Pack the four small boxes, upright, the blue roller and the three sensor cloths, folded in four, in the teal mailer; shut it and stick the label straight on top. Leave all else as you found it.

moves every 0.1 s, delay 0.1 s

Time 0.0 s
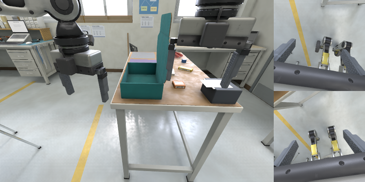C532 R536533313501600500595500470110e587489263 L465549321500600500595500469110e403490284 E518532

hold
E505510
E519536
E536568
E549593
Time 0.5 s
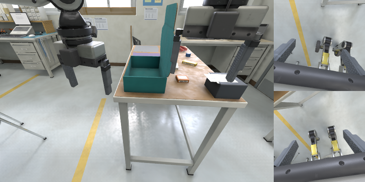C537 R540531312501600500594500466110e588487260 L469547324500600500594500465110e406488289 E521537

E553600
E545586
E529555
hold
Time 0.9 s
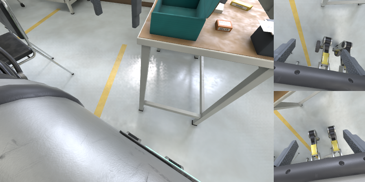C558 R555524307501600500586500448110e592480247 L488541332500600500585500448110e419481311 E532558

hold
hold
hold
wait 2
R506502494
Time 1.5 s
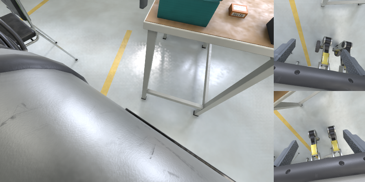C563 R558522306501600500583500444110e593479244 L493539334500600500583500444110e423480316 E534563

R513505488500500500493
R521507482
R526508477500500500490
R528509475
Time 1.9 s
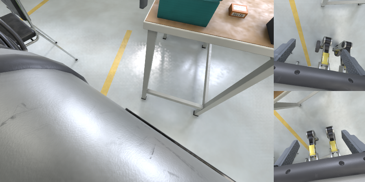C563 R564524301501600500583500444103e598480239 L493539334500600500583500444110e423480316 E534563

R528510474500500500495e520508471
R528510474e518508470
R528509475499500500495e517510470
R528509475e516512471
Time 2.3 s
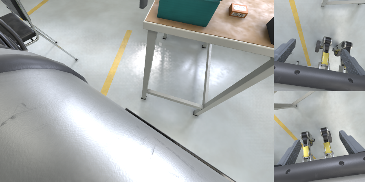C563 R576529290501600501583500444093e608484226 L493539334500600500583500444110e423480316 E534563

R527509475e514513471
R522507480e510511476
R515505486
R508502493500500500500
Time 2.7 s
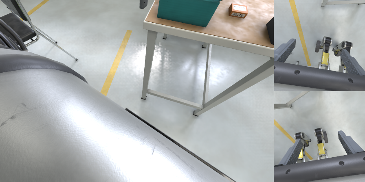C563 R588532280500600500583500444088e614490214 L493539334500600500583500444110e423480317 E534563

R503501498500500500497
R500500500
hold
hold
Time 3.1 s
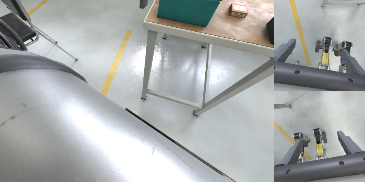C563 R590533278500600500583500444085e615491211 L493539334500600500583500444110e423480316 E534563

hold
E492495
E468480
E435459
E404438
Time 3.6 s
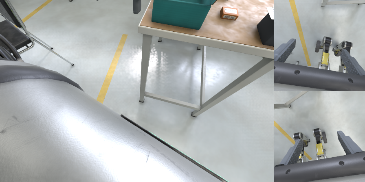C561 R588533281500600500585500447085e616491216 L489539334500600500585500447110e420480313 E532562

E385426
E382424
E396433
E426453
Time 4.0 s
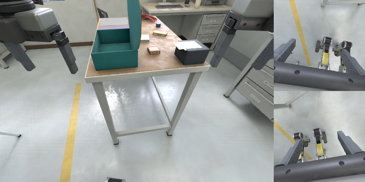C545 R559538310500600500600500490085e612496263 L447544314500600500599500490110e394485265 E506545

hold
hold
hold
hold
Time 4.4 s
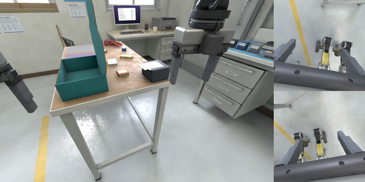C535 R537542320500600500599500515085e601500289 L427548296500600500599500515110e388489235 E491536

hold
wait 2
B504500503
B514500511
B529501523
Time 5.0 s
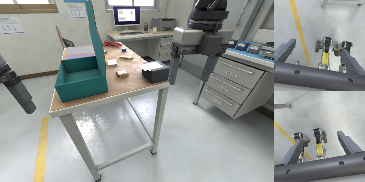C535 R537542320500600500599500516085e600500289 L427548296500600500599500516110e388489235 E491536

L499501501 B542501533
B552502541
R499501501 B557502545
B557502545
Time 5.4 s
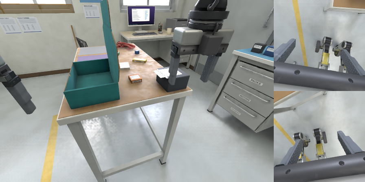C535 R537542320500600501599500516085e600500289 L427548295500600500599500516110e388489235 E491536

R499500500 B552502541
B544502535
B532501526
R501499499 B518500515
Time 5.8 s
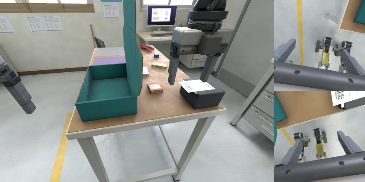C535 R536542320500600500599500516085e601499286 L427548295500600500599500516110e389489234 E491536

R502499498 L501499499
hold
hold
hold
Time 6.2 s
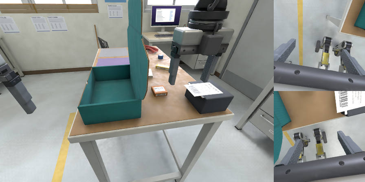C535 R537542320500600500599500516085e600500289 L427548295500600500599500516110e388489235 E491536

hold
hold
R498504508
R497509517
R495515526
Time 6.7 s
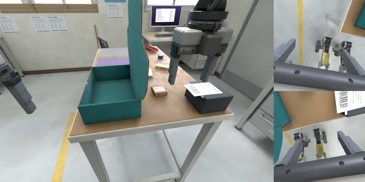C535 R536542322500600500599500516085e600500290 L427548295500600500599500516110e388489235 E491536

R493519533
R493520536
R493520537e481506516
R493520537e480506515
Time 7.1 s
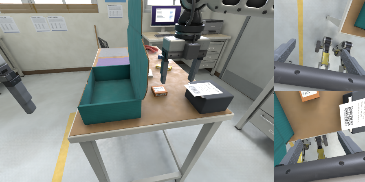C535 R534550335500600500599500516085e594503296 L427548295500600500599500516110e389489235 E491536

R492520537e479509516
R492520537e477511516
R493520535e477512515
R495523528e482513512
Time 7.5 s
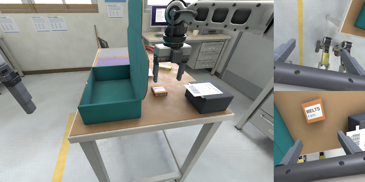C535 R530559351500600500599500516085e584507304 L427548295500600500599500516110e388489235 E491536

R495525520e486513510
R497526514e491513507
R498525510e495512505
R499524505e498511504
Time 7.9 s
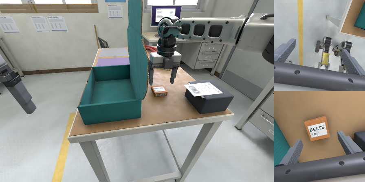C535 R528568360500600500599500516085e577513308 L427548295500600500599500516110e388489235 E491536

R499522501e501509502
R500518500
R501513500
R500507500
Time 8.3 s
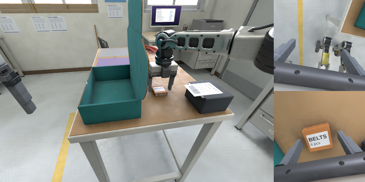C535 R528579362500600500599500516085e576517310 L427548295500600500599500516110e388489235 E491536

hold
hold
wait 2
R500500500500500500497
hold
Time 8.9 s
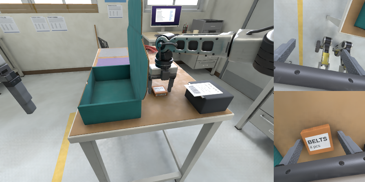C535 R528581362500600500599500516085e577518310 L427548295500600500599500516110e388489235 E491536

hold
R500500500500500500497
hold
R500500500500500500497
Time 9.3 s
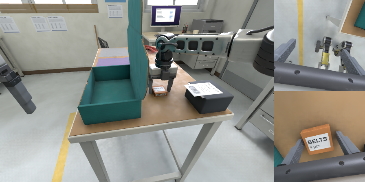C535 R528581362500600500599500516079e577518310 L427548295500600500599500516110e388489235 E491536

hold
R500500500500500500497
hold
R500500500500500500497
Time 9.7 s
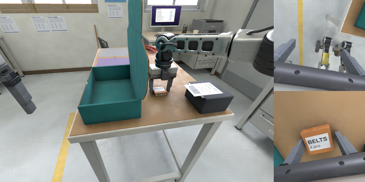C535 R528581362500600500599500516073e577518310 L427548295500600500599500516110e388489235 E491536

hold
R500500500500500500497
hold
R500500500500500500497
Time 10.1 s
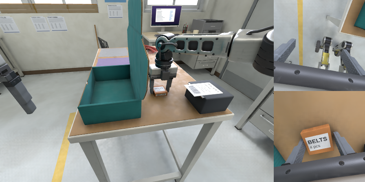C535 R528581362500600500599500516067e577518310 L427548295500600500599500516110e388489235 E491536

hold
R500500500500500500497
hold
R500500500500500500497
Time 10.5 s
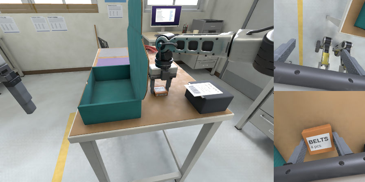C535 R528581362500600500599500516061e577518310 L427548295500600500599500516110e388489235 E491536

hold
R500500500500500500497
hold
R500500500500500500497
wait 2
R500493499
R500485499
R501477498
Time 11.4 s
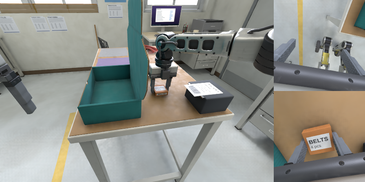C535 R528580362500600500599500516059e577517310 L427548295500600500599500516110e388489235 E491536

R501472498
R501469498
R500469496
R502470488
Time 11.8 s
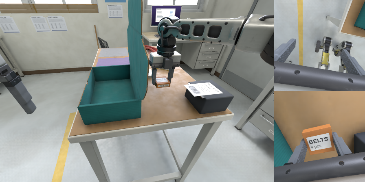C535 R528566361500600500599500516059e577513308 L427548295500600500599500516110e388489235 E491536

R504472480
R505473474e516483487
R506474470e518483485
R506477467
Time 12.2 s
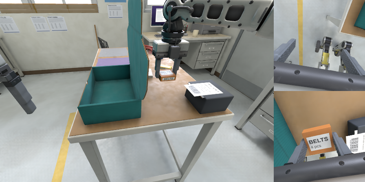C535 R530555353500600501599500516059e582506304 L427548295500600500599500516110e388489235 E491536

R506482465
R507488463
R508493460499500500500
R508495459e522497483
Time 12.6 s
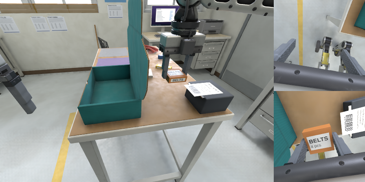C535 R533547338500600501599499516059e591502297 L427548295500600500599500516110e388489235 E491536

R508496460e520497483
R507496460e519498483
R507496459e517499484
R507495459e516500484
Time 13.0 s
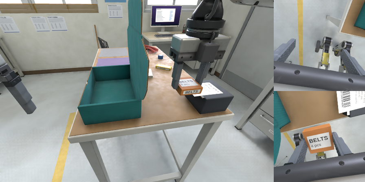C535 R536545320500600501599500516059e601501289 L427548295500600500599500516110e388489235 E491536

R507495461e515500484
R506496468
R504498477
R502499488
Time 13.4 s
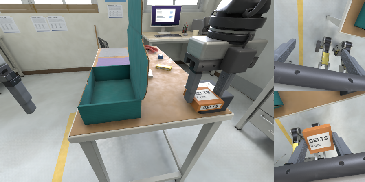C535 R540543302500600501599500516059e607501283 L427548295500600500599500516110e388489235 E491536

hold
hold
hold
B495500500
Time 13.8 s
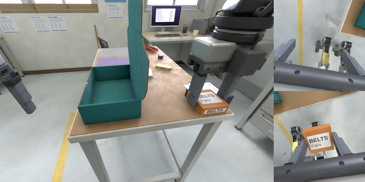C535 R540543301500600500599500516059e608501282 L427548295500600500599500516110e388489235 E491536

B484500500
B469500500
B456500500
B449500500
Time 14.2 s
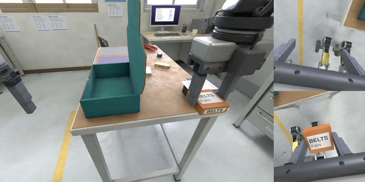C536 R540543301500600500599500516059e608501284 L427548295500600500599500516110e388489237 E491536

B447500500
B450500500
B459500500
B473500500
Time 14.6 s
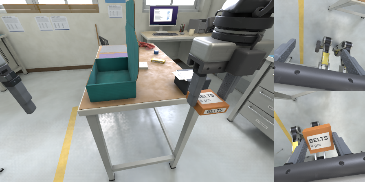C535 R540543301500600500599500516059e608501284 L427548296500600500599500516110e388489237 E491536

B489500501
B498500504
B500500512
B498500521
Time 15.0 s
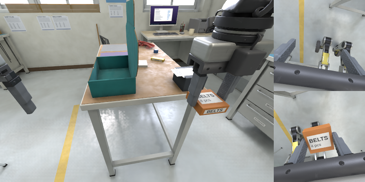C535 R540543301500600500599500516059e608501281 L427548295500600500599500516110e388489235 E491536

B495500530
B493500538
R499500500 L499500499 B491500547
B490499554
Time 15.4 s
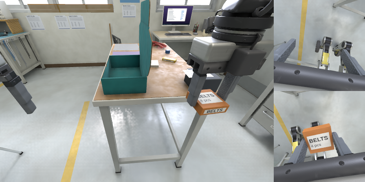C535 R540543301500600500599500516059e608501282 L427548295500600500599500516110e388489235 E491536

B490499560
B490499566
B489500571
R499499500500499500500 B487500574
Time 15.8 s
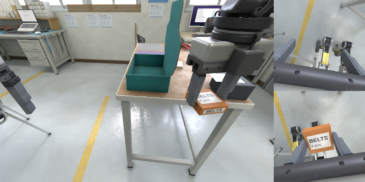C535 R540543301500600500599500516059e608501282 L427548295500600500599500516110e388489234 E491536

B487499577
L500500499 B487499579
B487499580
B487499579
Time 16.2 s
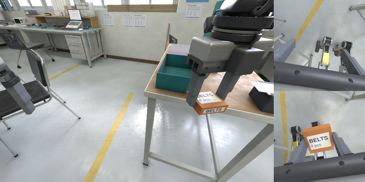C535 R539543301500600500599500517059e610501279 L427548295500600500599500516110e389489238 E491536

B487499578
B488499576
B489499572
B489499567
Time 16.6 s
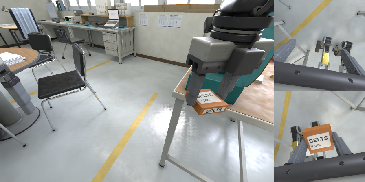C535 R539543301500600500599500517059e609501280 L427548295500600500599500516110e389489238 E491536

R501500500 B490499562
B491500556
B492500549
L500500501 B493500542
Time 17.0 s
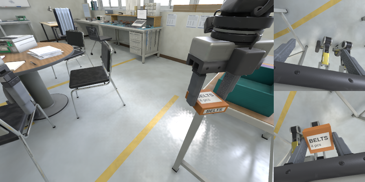C535 R540543301500600500599500517059e609501280 L427548295500600500599500516110e388489237 E491536

B494500533
L501500501 B496500524
B498500515
R501500500500501500500 B500500507
